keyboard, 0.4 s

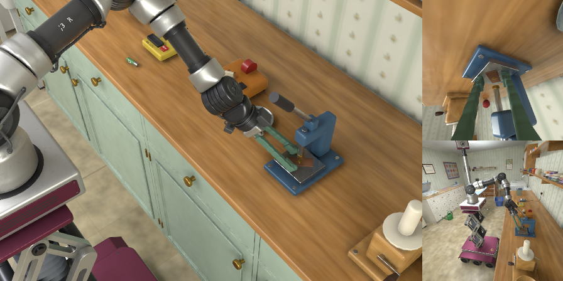R 178 1014 831, 67 73 -12, 18 0 98, 43. Camera 1062, -2 75 66, 100 3 0

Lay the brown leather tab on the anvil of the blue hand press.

> a22 r17 w5
